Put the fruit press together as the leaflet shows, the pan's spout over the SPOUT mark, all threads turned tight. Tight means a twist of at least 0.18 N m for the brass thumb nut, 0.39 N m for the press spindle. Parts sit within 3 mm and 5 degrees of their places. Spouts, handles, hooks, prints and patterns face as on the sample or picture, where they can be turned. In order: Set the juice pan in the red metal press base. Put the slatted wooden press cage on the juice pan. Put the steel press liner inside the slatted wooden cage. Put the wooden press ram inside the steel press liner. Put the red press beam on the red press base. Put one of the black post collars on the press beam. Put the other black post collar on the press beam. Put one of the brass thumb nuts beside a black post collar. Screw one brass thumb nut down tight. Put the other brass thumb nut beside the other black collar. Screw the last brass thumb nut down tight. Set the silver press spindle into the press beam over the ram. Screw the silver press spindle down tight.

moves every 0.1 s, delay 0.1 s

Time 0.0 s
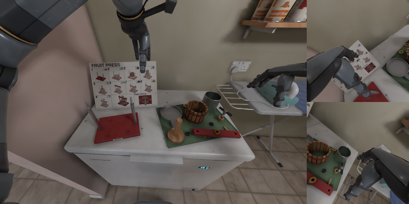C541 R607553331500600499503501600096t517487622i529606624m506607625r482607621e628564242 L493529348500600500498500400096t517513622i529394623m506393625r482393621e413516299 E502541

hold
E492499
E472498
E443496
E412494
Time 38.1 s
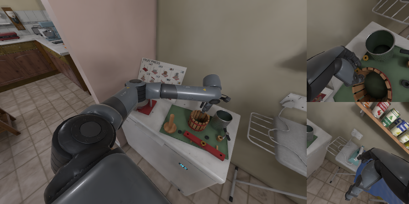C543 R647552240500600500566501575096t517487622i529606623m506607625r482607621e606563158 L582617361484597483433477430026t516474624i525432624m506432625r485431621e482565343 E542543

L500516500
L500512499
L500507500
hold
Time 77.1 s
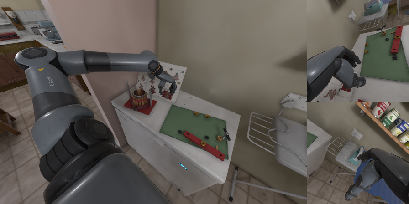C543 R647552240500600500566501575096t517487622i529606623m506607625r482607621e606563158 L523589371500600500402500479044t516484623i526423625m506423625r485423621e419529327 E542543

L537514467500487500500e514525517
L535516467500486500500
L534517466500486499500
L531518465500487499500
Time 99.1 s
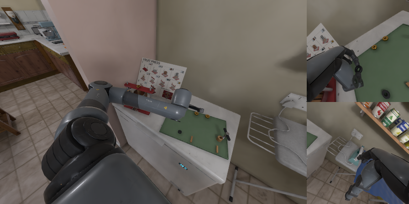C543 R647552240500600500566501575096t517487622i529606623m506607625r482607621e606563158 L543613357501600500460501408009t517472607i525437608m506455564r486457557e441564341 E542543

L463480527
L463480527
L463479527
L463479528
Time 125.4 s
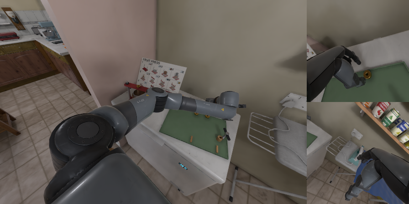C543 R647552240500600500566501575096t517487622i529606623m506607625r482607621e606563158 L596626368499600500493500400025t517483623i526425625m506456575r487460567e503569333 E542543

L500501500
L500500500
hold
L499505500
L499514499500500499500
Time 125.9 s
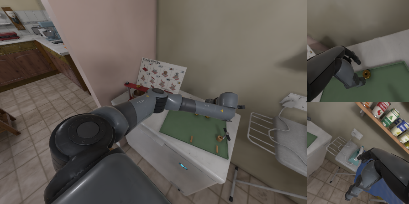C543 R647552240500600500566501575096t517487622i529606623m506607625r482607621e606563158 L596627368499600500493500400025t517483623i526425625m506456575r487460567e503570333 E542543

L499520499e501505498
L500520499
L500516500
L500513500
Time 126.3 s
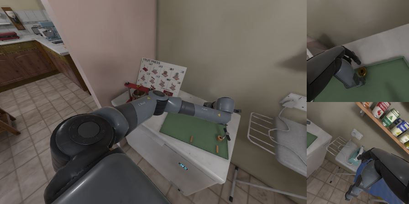C543 R647552240500600500566501575096t517487622i529606623m506607625r482607621e606563158 L596635368500600500493500400025t517483623i526425625m506456575r487460567e504572332 E542543

L500507500
L500503499
hold
L499500500
hold
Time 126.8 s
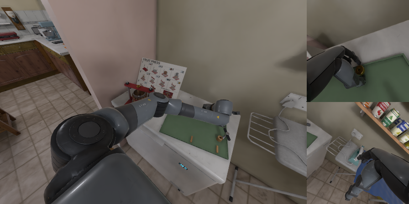C543 R647552240500600500566501575096t517487622i529606623m506607625r482607621e606563158 L596638368500600500493500400025t517482623i526425625m506456575r487460567e504574331 E542543

Li500501500
Lt500496500i500505500
hold
Lt500496500i500505500
Lt500496500i500500499
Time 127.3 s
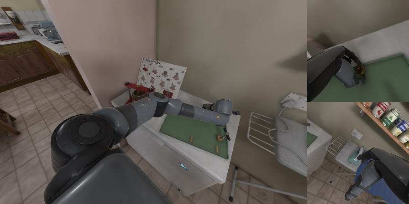C543 R647552240500600500566501575096t517487622i529606623m506607625r482607621e606563158 L596638368500600500493500400021t517480623i526428625m506456575r487460567e504574331 E542543

Lt500496500i500499500
Lt500496500i500499500
Lt500496500
Lt500496500
Lt500496500
Lt500496500
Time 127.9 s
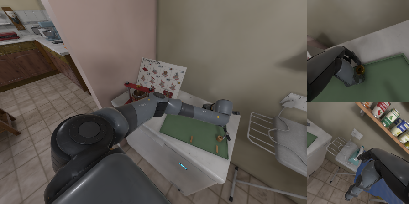C543 R647552240500600500566501575096t517487622i529606623m506607625r482607621e606563158 L596638368500600500493500400017t517475624i526427625m506456575r487460567e504574331 E542543

Lt500496500
Lt500496500
Lt500496500
Lt500495500
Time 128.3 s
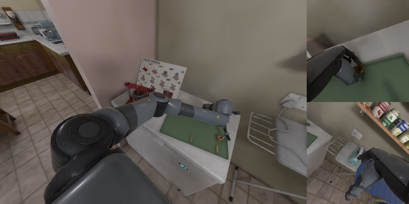C543 R647552240500600500566501575096t517487622i529606623m506607625r482607621e606563159 L596638368500600500493500400013t517471624i526427625m506456575r487460567e504574331 E542543

Lt500497499i499505499r500500499
Lt501491497i499511497m500500497r500500497
Lt502486495i499517496
Lm500500497r500500497
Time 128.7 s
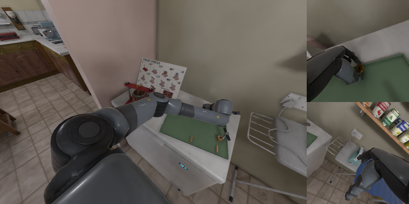C543 R647552240500600500566501575096t517487622i529606623m506607625r482607621e606563158 L596638368500600500493500400011t517470624i526429625m506456575r487460566e504574331 E542543

Lt502486496m500500497r500500497
Lm500500497r500500497
Lt503487496m500500497r500500497
Lm500500497r500500497
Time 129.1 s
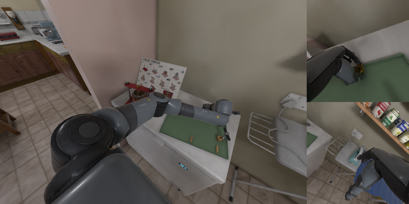C543 R647552240500600500566501575096t517487622i529606623m506607625r482607621e606563158 L596638368500600501493501400009t515469623i526430625m506456570r487460562e504574331 E542543

hold
L500493500t504487496m500500497r500499497
L499482500
L489474503500498500500m500500497
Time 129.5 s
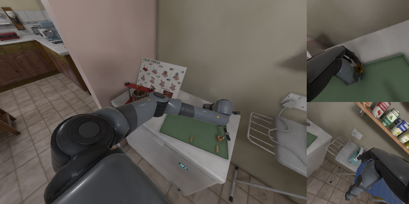C543 R647552240500600500566501575096t517487622i529606623m506607625r482607621e606563158 L596637368500600500493500400009t515469623i526430625m506456567r487460559e504573331 E542543

L475471506500496500500m500499498r500499499
L463472509499493500500e467490520
L455475511499490500500e464490519
L452477511500488501500
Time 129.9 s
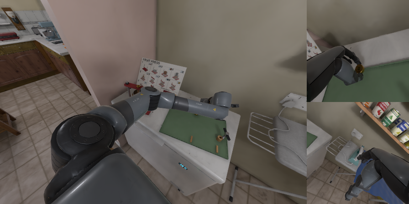C543 R647552240499600500566501575096t517487622i529606623m506607625r482607621e606563158 L586625370501600500499500400010t515469623i526430625m506456564r487458557e494569338 E542543

L452477511500487501500
L453477511499487501500
L453476511499487501500
L452477511500486501500e467488507
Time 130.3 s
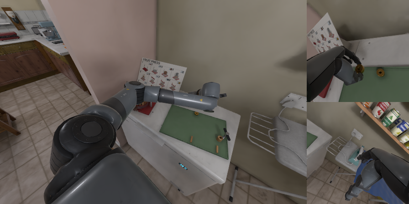C543 R647552240500600500566501575096t517487622i529606623m506607625r482607621e606563158 L566615375501600500518500402010t515469623i526430625m506455564r487458557e478567344 E542543

L451477512500486501500
L452476512499487501500t505486496m500500499r500499499
L452477511499487501500e466485501
L452477511500487500500e464474500
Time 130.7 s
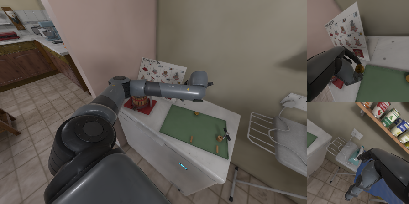C543 R647552240500600500566501575096t517487622i529606623m506607625r482607621e606563158 L545604380500600500537500407010t516469623i526430625m506455564r487458557e463562346 E542543

L452477511500486500500e464463498
L452477511499486501500e469468496
L452477511499487501500
L452476512499487500500
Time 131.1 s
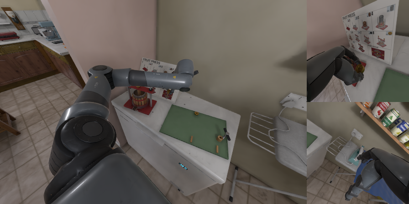C543 R647552240500600500566501575096t517487622i529606623m506607625r482607621e606563158 L524594384501600500555500417010t517469623i526430625m506455563r486457556e448549345 E542543

L452477512499487501500
L456481510500489501500
L462486509500492500500
L473497506500495500500
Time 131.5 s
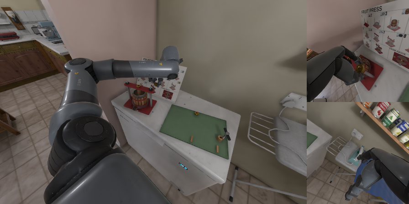C543 R647551240500600500566501575096t517487622i529606623m506607625r482607621e606563158 L503584389501600500570499428010t517469623i526430625m506455563r486457556e434541339 E542543

L487509503
L496512501
L500507501500500501500
hold
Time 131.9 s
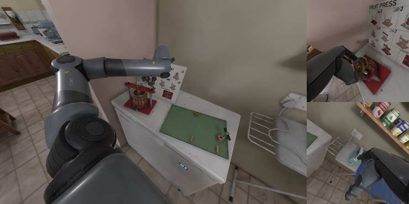C543 R647551240500600500566501575096t517487622i529606623m506607625r482607621e606563158 L495586391501600500573499431010t517469623i526430625m506455563r486457556e429538336 E542543

hold
hold
L500500499
L500503499
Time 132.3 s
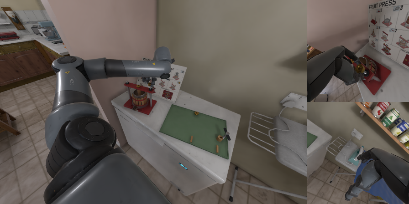C543 R647552240500600500566501575096t517487622i529606623m506607625r482607621e606563159 L495586391500600500573500431010t517469623i526430625m506455563r486457556e430539337 E542543

L501505499
L501505499
L500504499
L500504500
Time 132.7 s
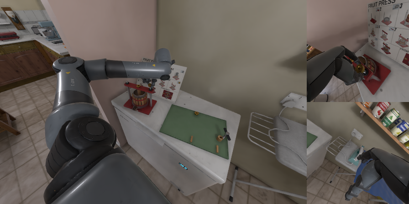C543 R647552240500600500566501575096t517487622i529606623m506607625r482607621e606563158 L496588390500600500573500431010t517469623i526430625m506455563r486457556e430539337 E542543

L500505500
L500505500
L499505500
L499505500
